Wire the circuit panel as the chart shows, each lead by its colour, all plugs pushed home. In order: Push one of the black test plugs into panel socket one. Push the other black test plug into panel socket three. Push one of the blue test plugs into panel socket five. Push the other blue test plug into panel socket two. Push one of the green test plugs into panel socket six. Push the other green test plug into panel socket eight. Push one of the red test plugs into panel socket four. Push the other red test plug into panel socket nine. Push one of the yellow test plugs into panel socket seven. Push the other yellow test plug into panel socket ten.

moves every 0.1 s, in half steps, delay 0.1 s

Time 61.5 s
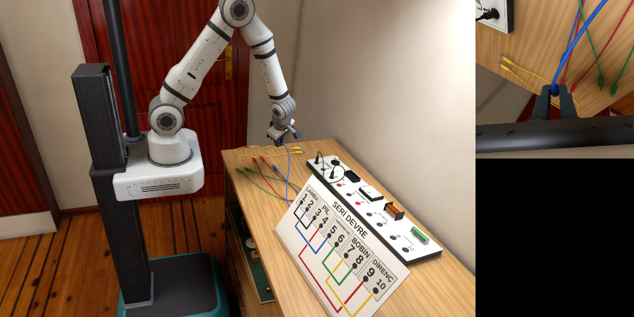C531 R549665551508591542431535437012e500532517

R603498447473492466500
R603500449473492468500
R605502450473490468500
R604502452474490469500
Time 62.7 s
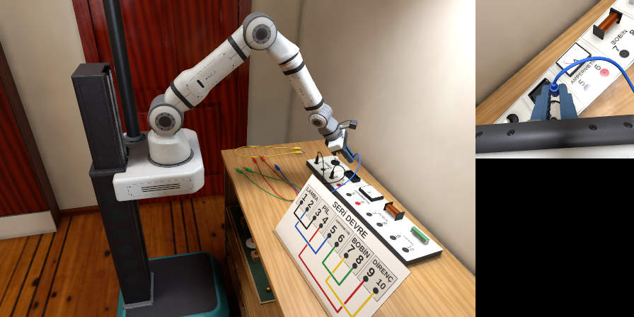C531 R616664518565576498470523407012e518548513

R455540445473492498500
R451566469476490503500
R478588489480488504500
R501580498487492502500
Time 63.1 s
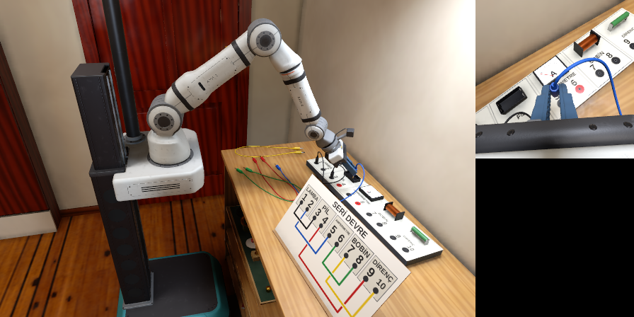C531 R613672507570571488478506403012e522552510

R506552502
R501522503499500502500
hold
hold
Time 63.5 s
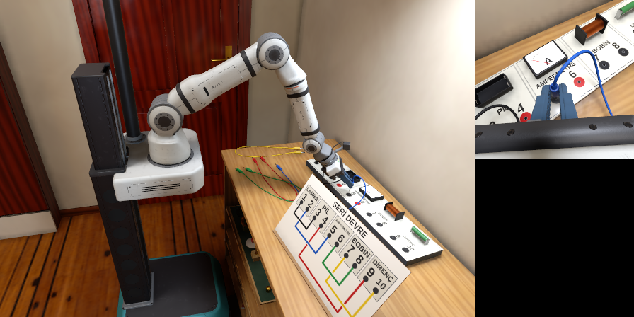C531 R613684507569571486481499402012e528561511

R500500500
hold
hold
R501506498
R499514497
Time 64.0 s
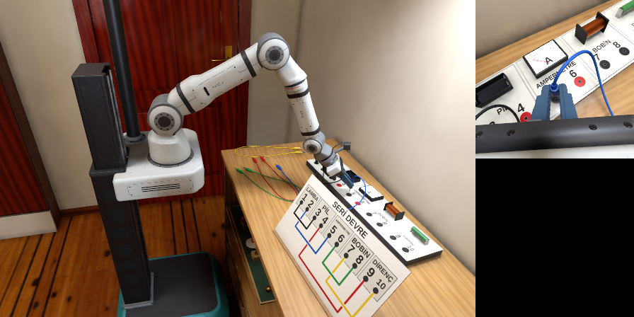C531 R614685507569571486481499402012e528561511

R498516499
R500514500
R500512500
R500510500
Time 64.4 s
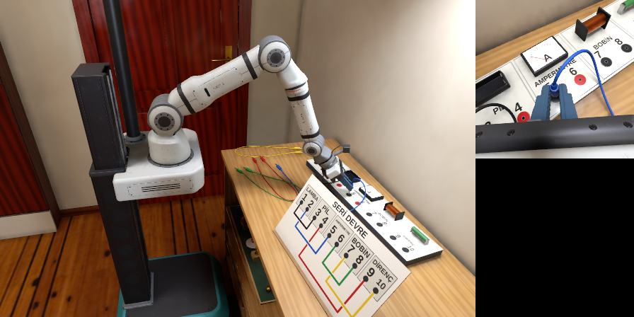C531 R614688507569571486481499402012e529564511

R500508500
R498506499
R498504499500498500500
hold
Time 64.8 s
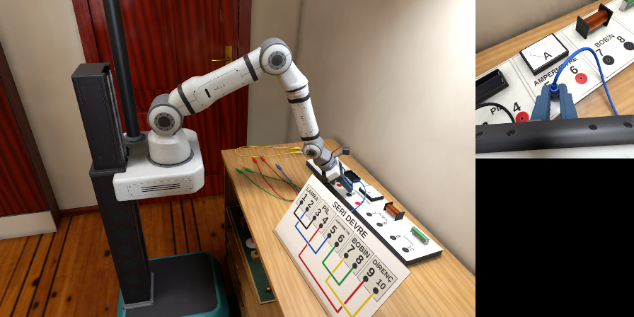C531 R614689507570571486481500402012e530565511

hold
R498508499
R498514499
R498518499
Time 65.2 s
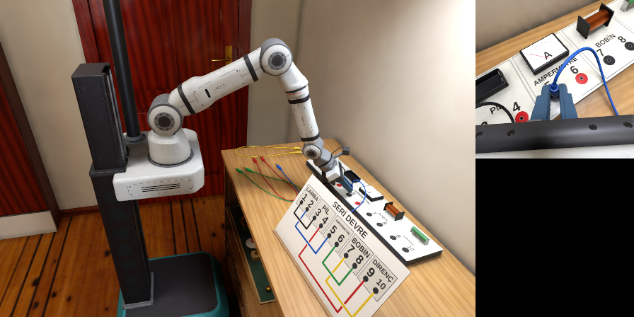C531 R614690507570570487482500402012e531566511

R499520497
R499518497
R499524497
R499526497
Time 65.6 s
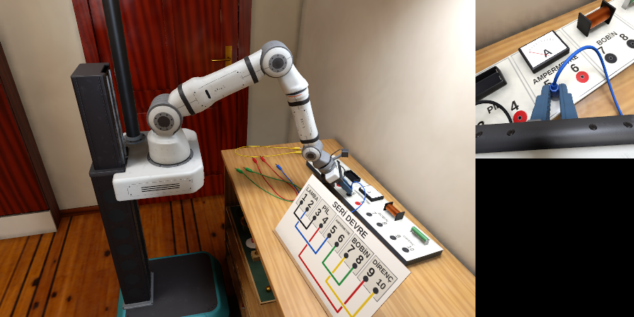C531 R614692507571570487482500402012e532568511

R499526497
hold
hold
R499512497
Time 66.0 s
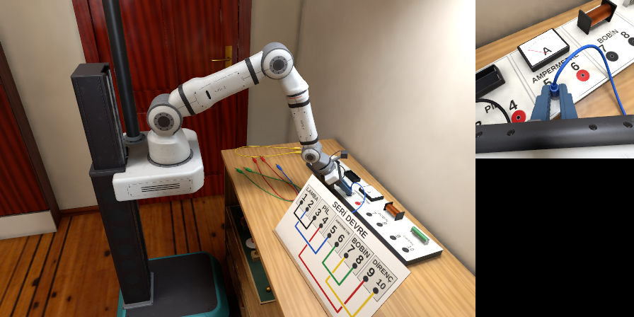C531 R614693507571569487482500402012e532569511

R499508497
R499506497
hold
hold
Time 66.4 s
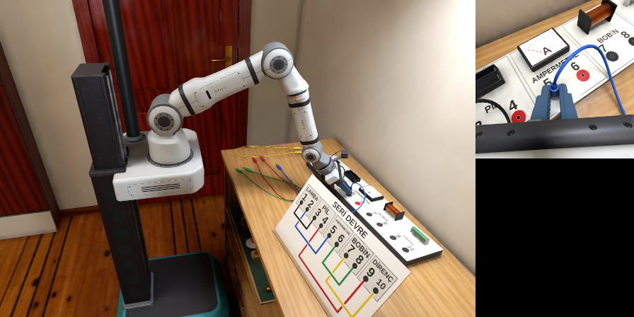C531 R614693507570570487482500402012e532568511

R499504497
R499504497499502504520
hold
R499502497
hold
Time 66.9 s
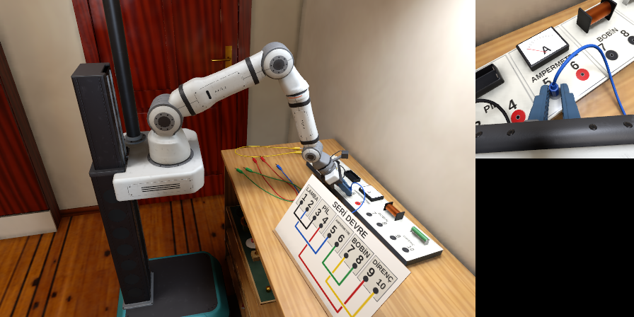C531 R613694507569571486482499402021e532568511

R500498500500500500500
hold
hold
hold
R491478503
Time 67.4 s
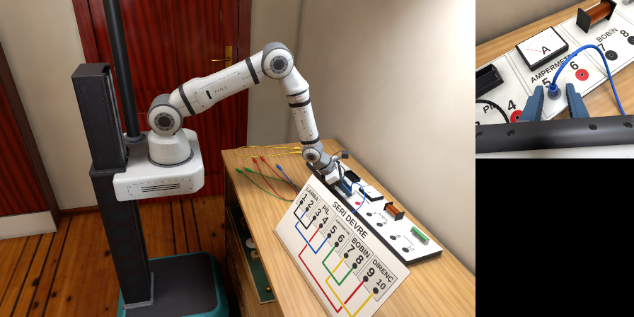C531 R614693507569571486482499402032e532568511

R479454506504500501500
R469426511513506504500
R463414516524516510500
R452420531534520517500
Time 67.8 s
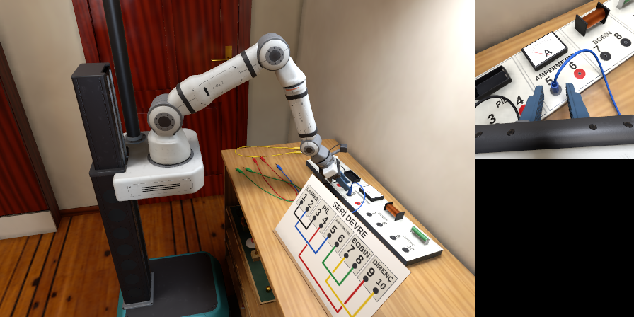C531 R610684508568572488480503402032e527559511

R441438546539522523500
R431464558539522529500
R426486566540520532500
R427496569540518534500
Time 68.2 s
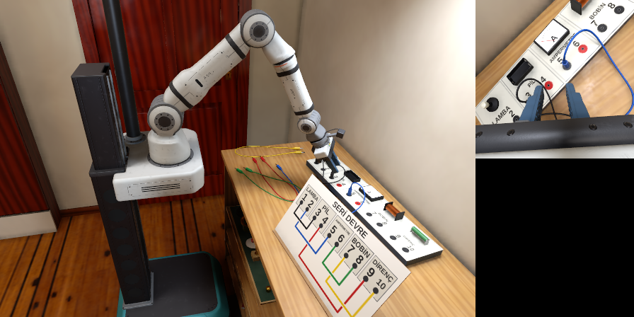C531 R597671517554584499462523410032e514544512

R427500569537518535500
R427500569536518537500
R427500569536518539500
R430500568535518541500
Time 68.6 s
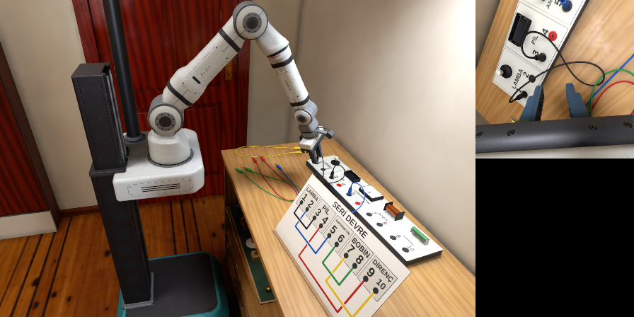C531 R581670531532593518443534425032e510539514

R432502566533518540500
R434506563533518542500
R435512559530516543500
R444528551528516545500
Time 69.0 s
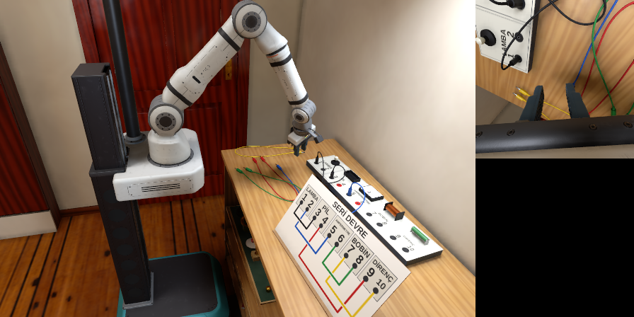C531 R566671545508592537424530442032e510539515

R453544542527518547500
R465562529523520545500
R480572517520518542500
R489564509512510529500
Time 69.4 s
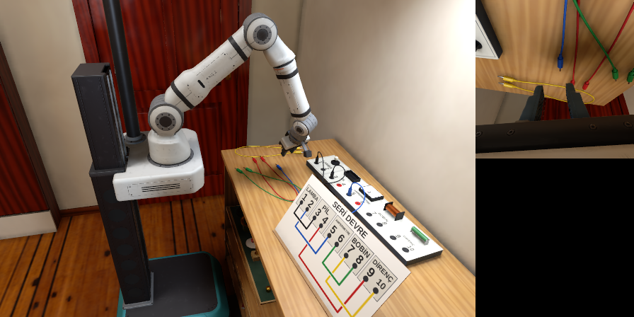C531 R556680554484583554410511458032e520550516

R495546503504504514500
R496522501
R498508499
hold
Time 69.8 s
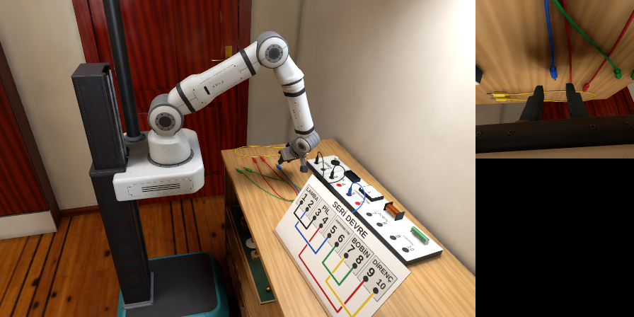C531 R554690555476577559407500462032e528561515

hold
R496510511
R493524523501498498500
R491534529501496498500
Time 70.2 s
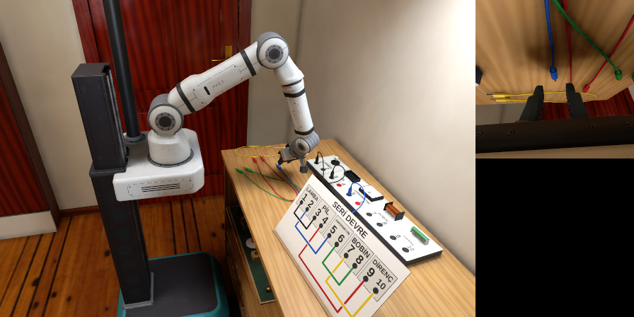C531 R554691556476577559407500462032e528562516

R491538527
R493534521500498500500
R493528515499498502500
R495520509
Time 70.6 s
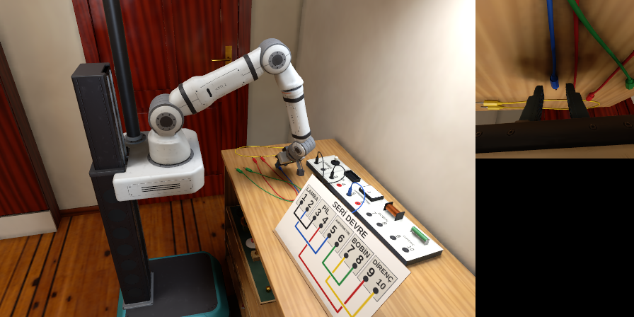C531 R552699562475577559408500460032e531568520

R496514505
R499510504
R499510502
hold
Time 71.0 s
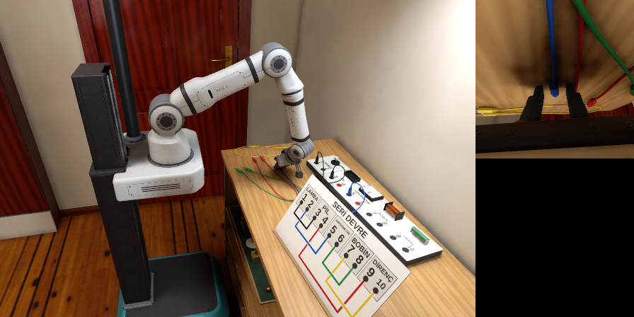C531 R551702563474577558408500460032e532571522

R500504500500500500500
hold
hold
R500504500500500500468
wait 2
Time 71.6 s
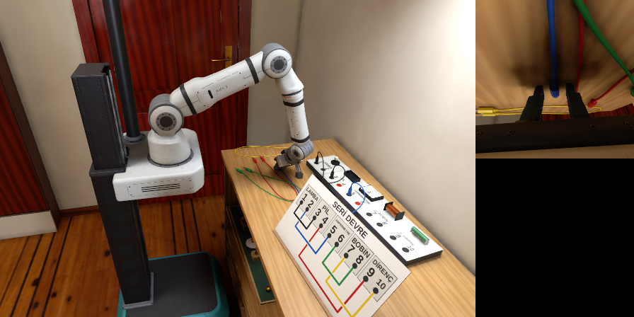C531 R551703563474576559409500460032e532571522

hold
hold
hold
hold
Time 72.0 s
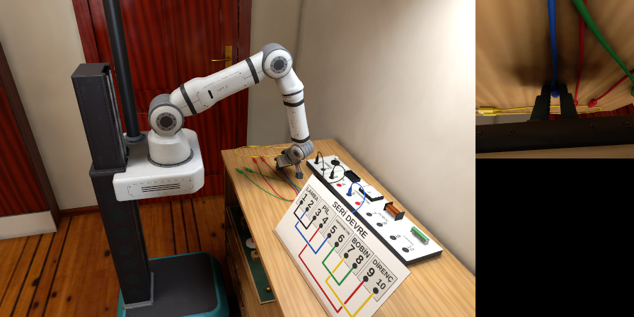C531 R551703563474576559408500460012e532571522

hold
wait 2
R500480500496496494500
R500456500492492485500
R502434501486484472500
